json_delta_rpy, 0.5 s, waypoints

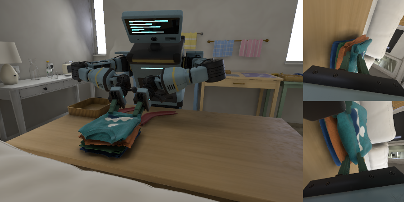R 588 -79 88, 84 9 -53, 53 -2 85, 22. L 589 39 88, 85 -6 -53, 53 0 85, 22. Base. Camera 1246 309 354, -92 -28 -27, -29 96 0

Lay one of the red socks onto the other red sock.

{"right": {"position": {"x": 1.0, "y": 0.1, "z": 2.5}}, "left": {"position": {"x": 0.9, "y": -0.6, "z": 2.0}, "rotation": {"roll": -0.1, "pitch": 0.0, "yaw": -0.1}}, "base": {"forward": 0.0, "left": 0.1, "turn_left": 0.0}}
